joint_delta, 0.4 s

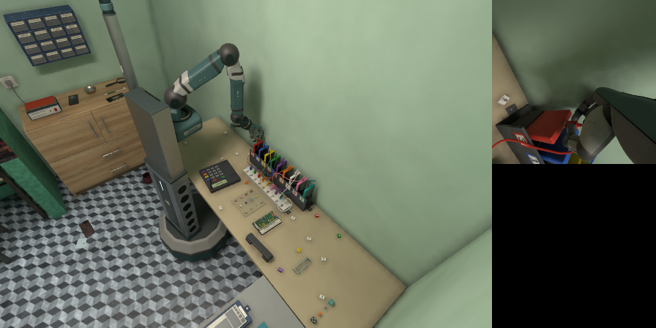R joints 37 48 132 -44 -42, 411 -277 178, -6 -45 -89, 100 -8 -3, 1, tips 18 35 107, 18 57 108, 7 45 63. Torso joints 806. Base. Camera -541 -1028 1249, 51 46 -73, 68 -73 1

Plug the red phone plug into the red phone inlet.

R501503496501499499t503525482i505477483m500500500 B500500500
